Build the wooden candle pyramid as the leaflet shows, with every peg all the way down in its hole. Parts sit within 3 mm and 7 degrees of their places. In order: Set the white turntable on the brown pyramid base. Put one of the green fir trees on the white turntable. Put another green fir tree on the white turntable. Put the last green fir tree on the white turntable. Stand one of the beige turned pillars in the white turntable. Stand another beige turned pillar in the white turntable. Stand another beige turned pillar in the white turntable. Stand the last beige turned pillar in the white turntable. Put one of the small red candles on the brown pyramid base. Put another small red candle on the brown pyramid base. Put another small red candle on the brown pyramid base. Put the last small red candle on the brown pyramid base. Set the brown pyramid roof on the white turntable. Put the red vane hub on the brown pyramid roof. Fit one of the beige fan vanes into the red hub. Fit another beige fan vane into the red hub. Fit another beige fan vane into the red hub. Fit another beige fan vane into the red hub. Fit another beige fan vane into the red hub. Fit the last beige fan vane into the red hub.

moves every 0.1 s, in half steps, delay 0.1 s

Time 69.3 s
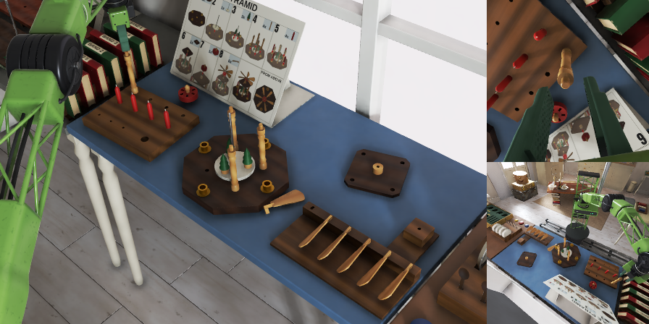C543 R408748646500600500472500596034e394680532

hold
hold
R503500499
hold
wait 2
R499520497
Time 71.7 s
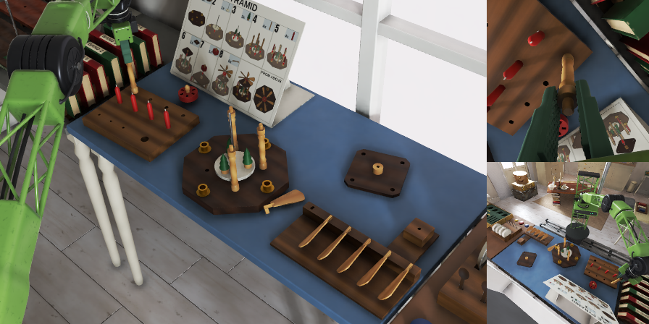C543 R409759646500600500472500596019e395680532

R503452495
R520436470
R537434445
R552436421
R557446410
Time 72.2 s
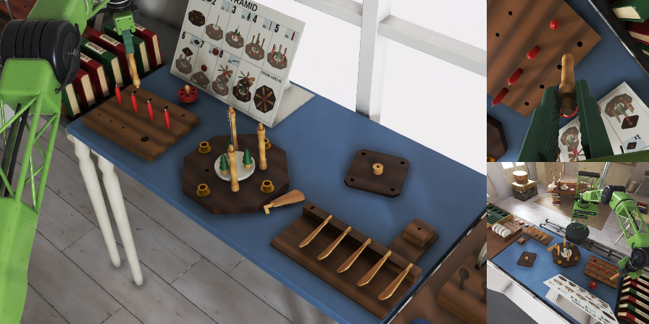C543 R414745638500600500472500596019e397668526

R563456404
R564462402
R566472399
R566482397
R566490397
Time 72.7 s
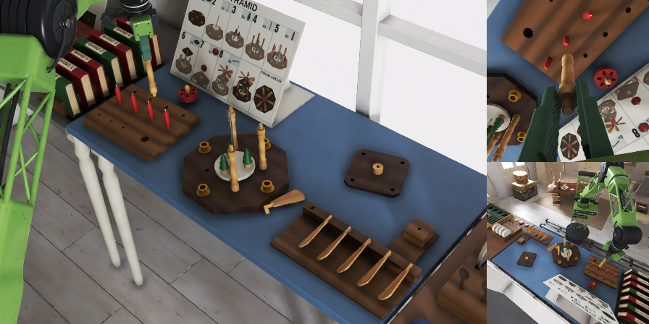C543 R431736611500600501472499596019e405639506

R566498397
R568506398
R567516400
R565526401
R564532402
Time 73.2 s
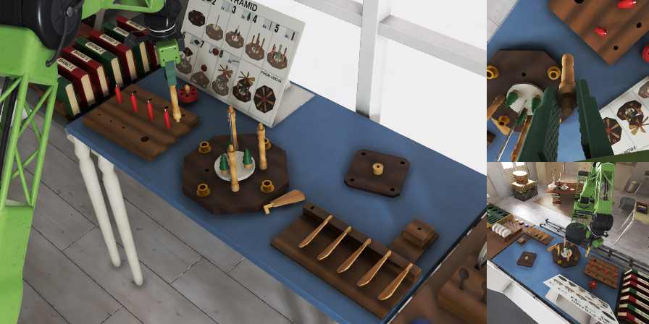C543 R449738583500600501472499596019e414622488

R562540406500502500500
R556546412
R546546429
R534542448
R520540470
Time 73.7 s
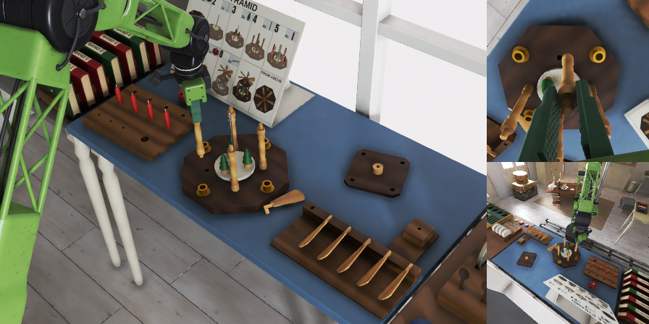C543 R463749561499600501473499596019e423617477

R508534488
R501520498
hold
hold
hold
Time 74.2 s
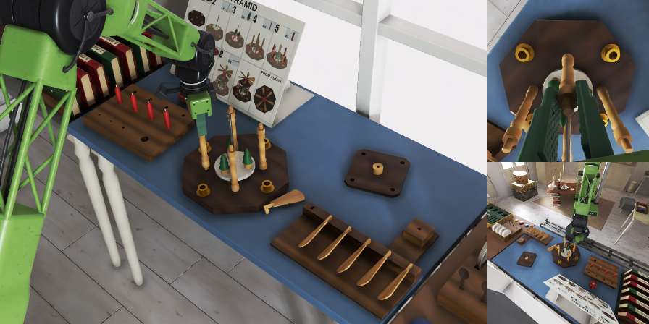C543 R465755558500600501473499596019e426618478

R500506500
R502510501499500497500
R502516501
R499516502
R500518500
R500516500
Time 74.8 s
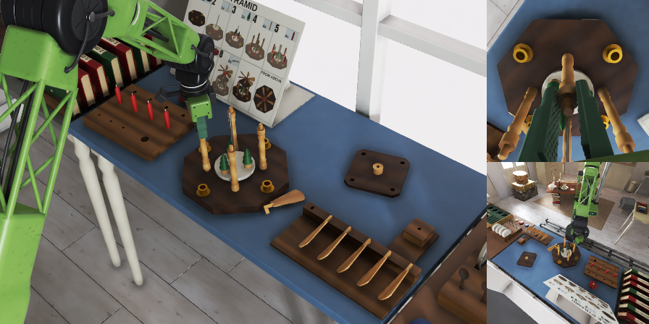C543 R465758558501600500473500596019e426619479

R500510500
hold
hold
R500504500500500500511
hold
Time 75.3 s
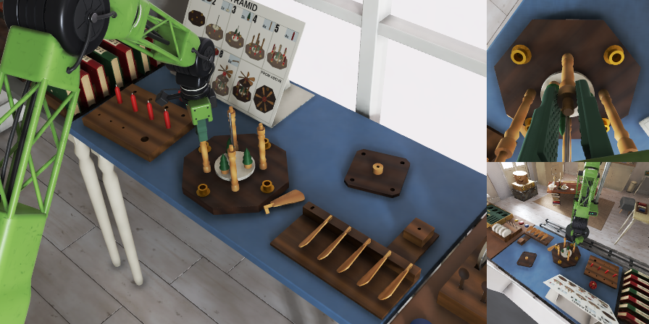C543 R465759558501600500473500596019e426620480

hold
hold
hold
hold
hold
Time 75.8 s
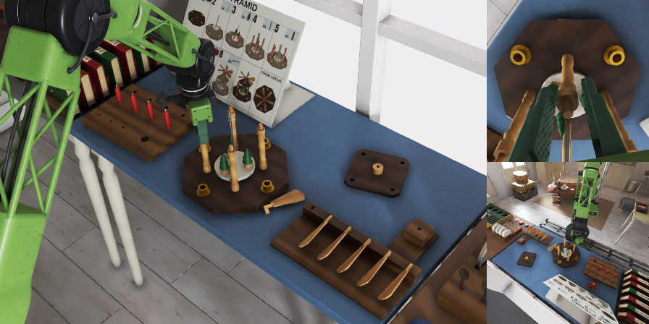C543 R465760558501600500473500596030e426620480

hold
hold
R500476500
R499450502
R489436512500504500500
R479446532500510500500
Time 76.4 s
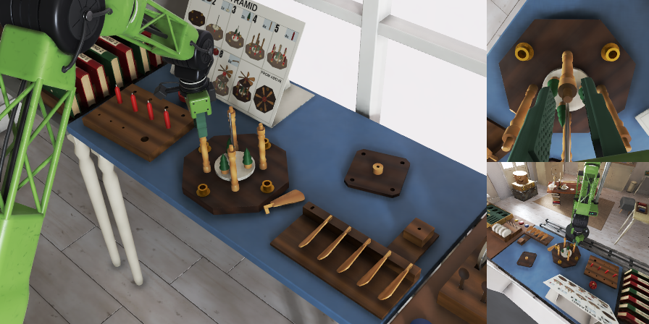C543 R465753559501600500474500596030e425618478

R461476563500520500500
R444508588500530500500
R434534603499534502500
R434538601502534501500
R439546597502532501500
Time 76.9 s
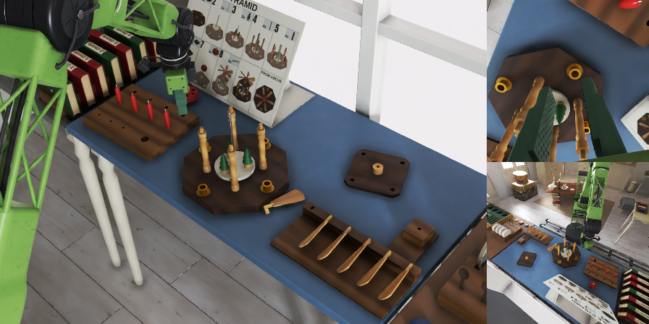C543 R451752579500600500497501600030e418623487

R442556591502530501500
R450562580500526500500
R458556564500522500500
R470546545502516501500
R481532528502510501500
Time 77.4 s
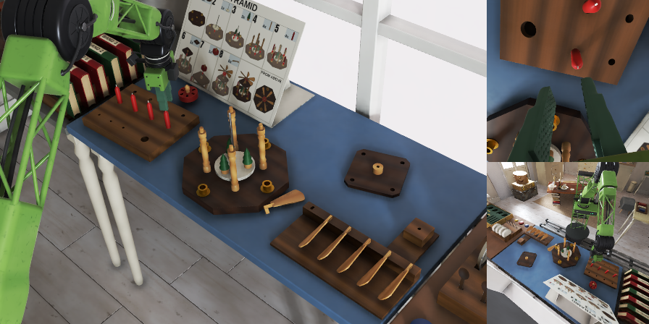C543 R438766600500600499521501598030e412640505

R491514513
hold
hold
hold
R504520502
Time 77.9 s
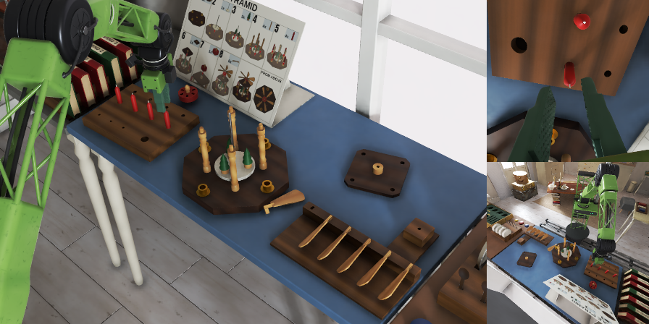C543 R436769603500600500524500597030e411644508

R506538501
R504546502
R500536500
R500528500
R500518500
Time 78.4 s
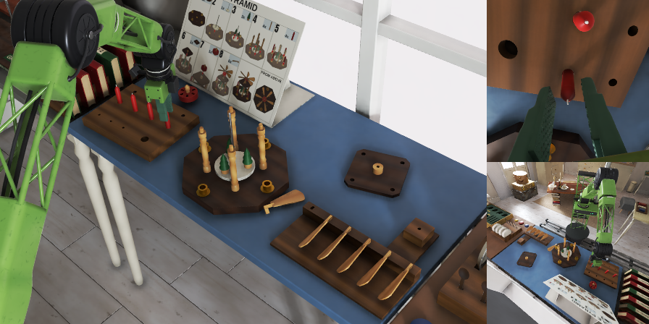C543 R437778603500600500524500597030e412649511

R500506500
hold
R500500500501502498470
hold
R500500500500500500500
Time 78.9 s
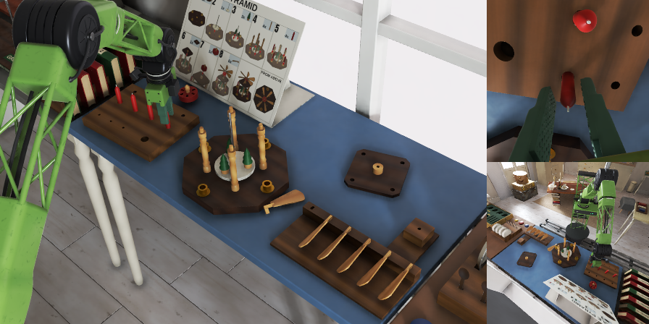C543 R437780603501600500525500597025e412650512

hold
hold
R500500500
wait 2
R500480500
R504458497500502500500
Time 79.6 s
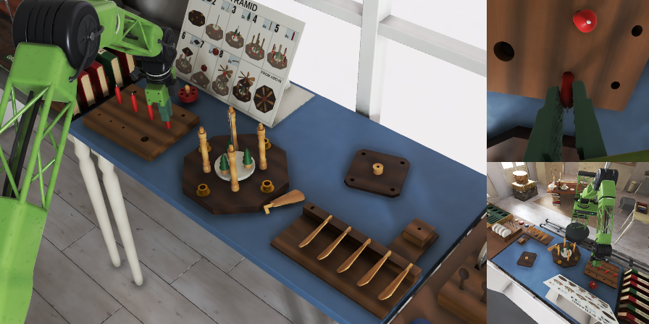C543 R437780603500600500524500597013e412650512

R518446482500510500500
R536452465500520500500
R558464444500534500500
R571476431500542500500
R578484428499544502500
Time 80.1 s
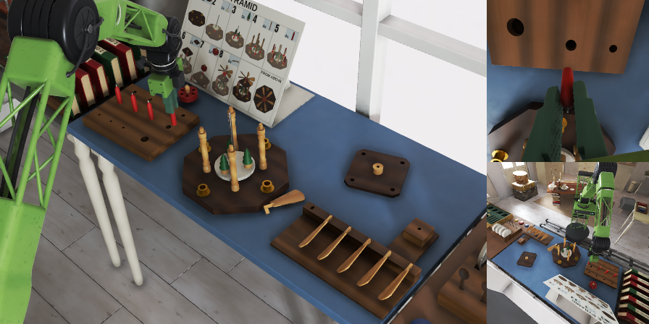C543 R444768596501600500539499592014e416640504

R574486430499542502500
R561496442500536500500
R544510458498526499500
R524520476498516499500
R510524489
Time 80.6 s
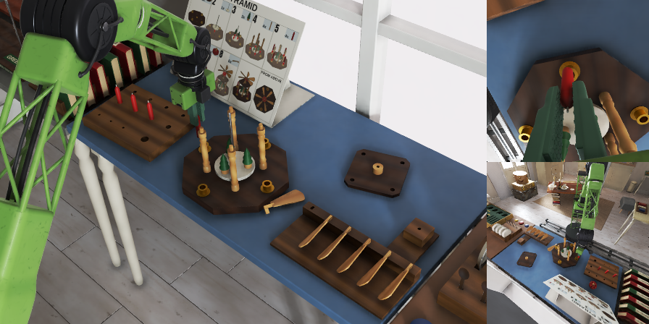C543 R462766579500600500568500574013e426634494

R504516497
hold
hold
hold
R501506498
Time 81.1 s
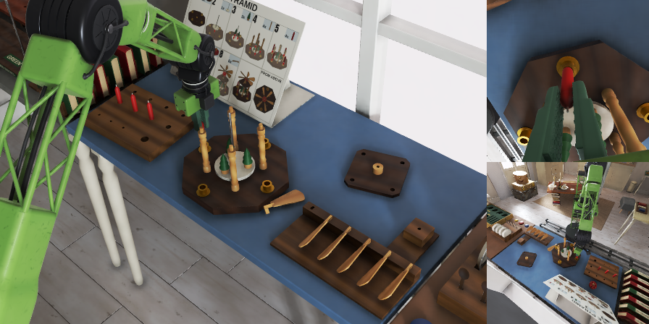C543 R463770578500600500570500572013e427635495

R501512498499500497500
R501516498
R500518500
R500518500
R500518500
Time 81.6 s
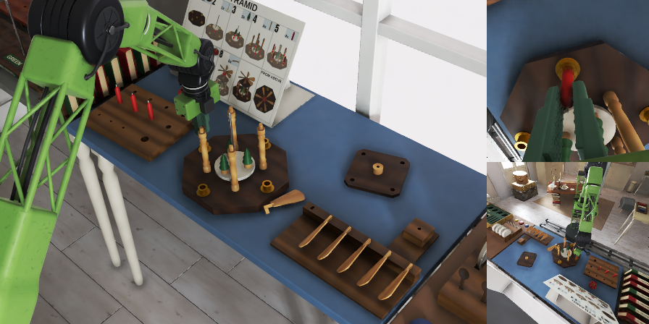C543 R463773578501600500570499572013e427636496

R500510500
hold
hold
R500504500500500500512
hold
hold
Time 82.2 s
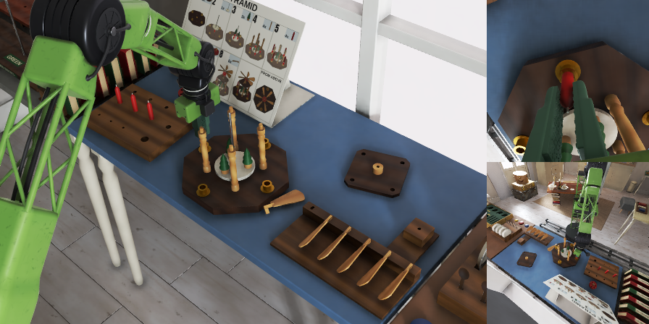C543 R463775578501600499570500572017e428637497

hold
hold
hold
R500478500
R499454502
R489436508500496500500
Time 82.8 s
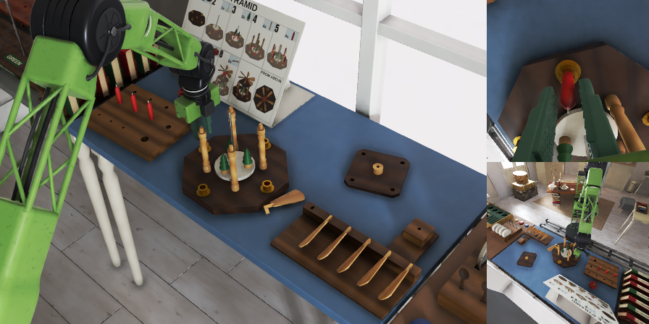C543 R463774578501600499570500572025e427637496

R476440521500490500503
R449464546500482500500
R425490567500472500500
R412510579499466502500
R413512577499466502500
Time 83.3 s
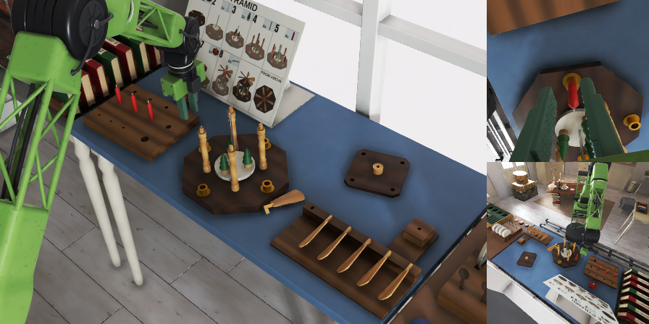C543 R453762587501600500560499580028e420634497

R415514578502468501500
R416518576502468501500
R425520567502470501500
R439520554500476500500
R456516538500484500500
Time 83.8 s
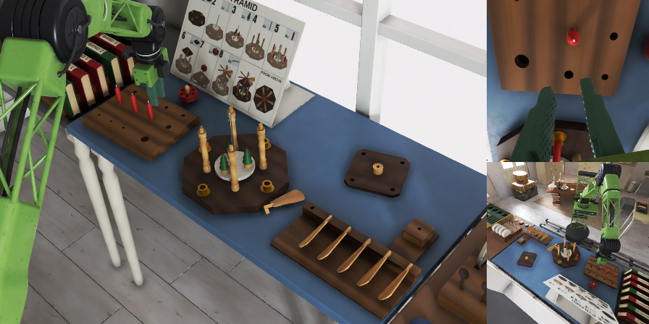C543 R431767607500600500533500594028e407645510

R471512526502490501500
R486506513502494501500
hold
hold
hold
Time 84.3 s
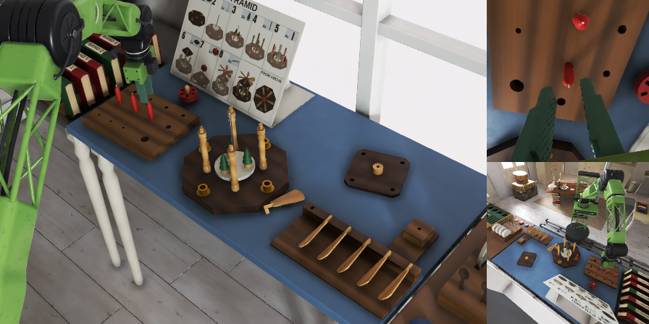C543 R424769613500600500524500597028e403650514

R502520501
R502538501499500502500
R502546501
R503538499
R501526498
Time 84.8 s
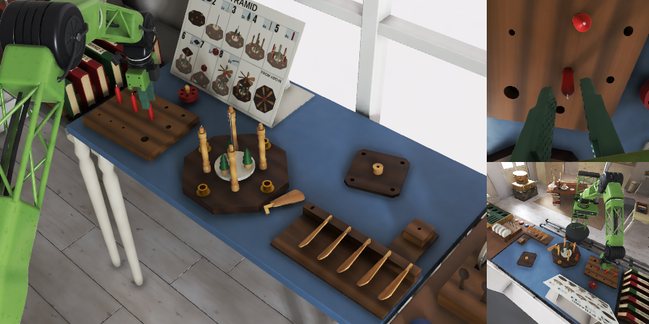C543 R424775614499600500524500597028e404653516

R500516500
hold
hold
R500500500500500500472
hold
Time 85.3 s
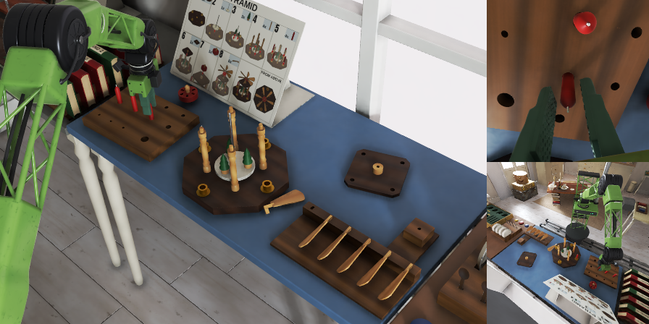C543 R424779613499600500524500597028e405655517

hold
hold
hold
hold
hold
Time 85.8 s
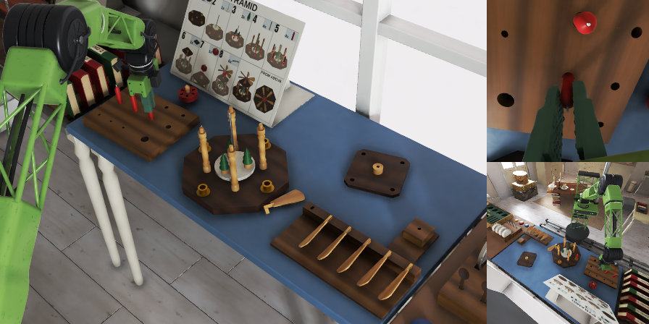C543 R424779613499600500524500597013e405655517

hold
R500476500
R503452495500498500500
R516446468500488500500
R535460437500476500500
R548474410500466500500
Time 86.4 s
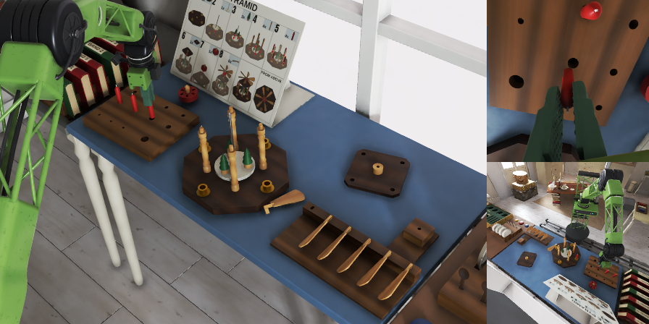C543 R427771609500600500518500598013e405650514

R556484396500458500500
R558492391498456499500
R559492389498456499500
R557490390498456499500
R557490390497456501500
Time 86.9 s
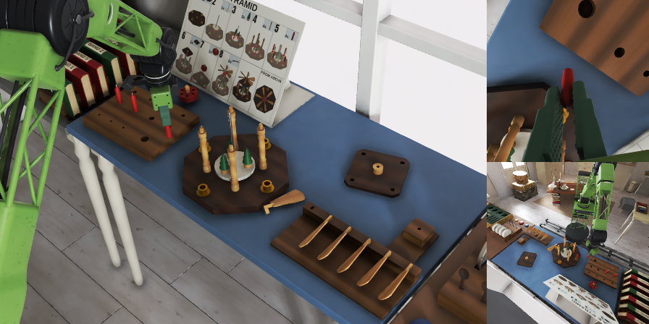C543 R441767581500600501479499598013e413632497

R558492391497456501500
R558492391500456500500
R558492392500458500500
R556494396498460499500
R548502412498464499500
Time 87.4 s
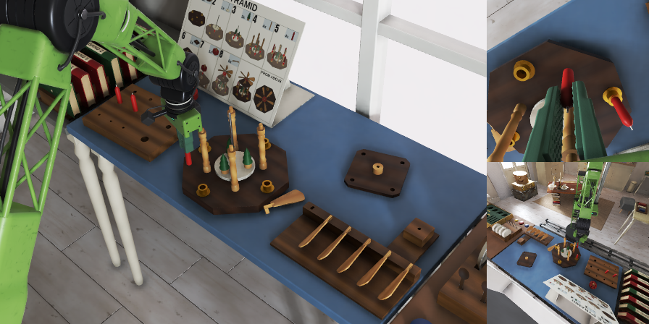C543 R457765551500600501442499582013e423619480

R536508431498472499500
R521520459498484499500
R509528482
R502522496500498500500
hold
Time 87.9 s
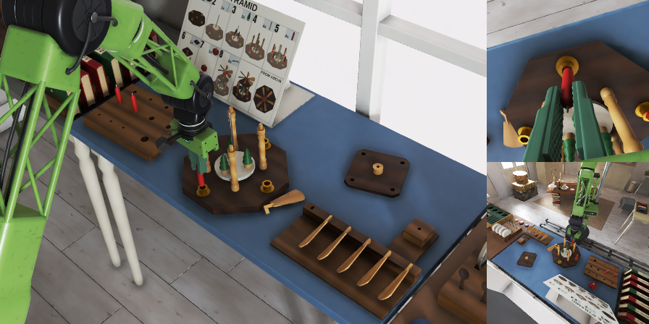C543 R463770538500600500429500570013e428616474

hold
hold
R502506501498500499500
R503512499497500501500
R502516501
R500516500
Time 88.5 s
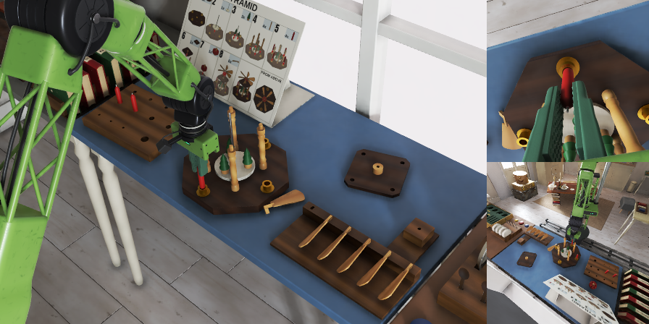C543 R464771538500600499428501570013e429618475

R500518500
R500518500
R500512500
hold
hold
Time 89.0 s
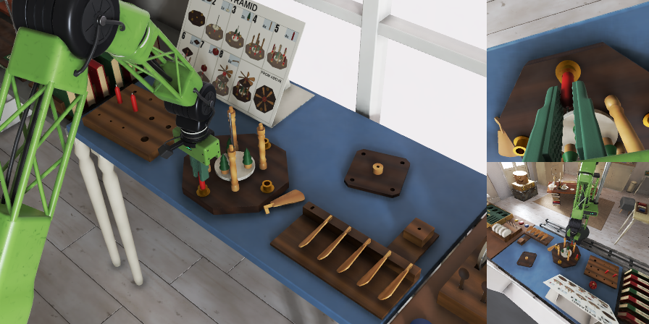C543 R464775538500600499428501570013e431620477

R500504500500500500511
hold
hold
hold
hold
